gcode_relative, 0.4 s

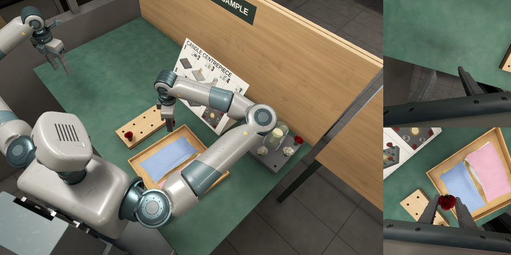R 442 -102 176, 0 1 -100, -94 -35 0, 43. L 487 472 238, 0 0 -100, 0 -100 0, 61. Base. Camera -76 -408 1078, 50 20 -84, 39 -92 1

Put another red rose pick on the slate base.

T1 G91 G1 X4.2 Y-63.5 Z0.8 A-0.2 B-0.2 C-0.5 S40.8
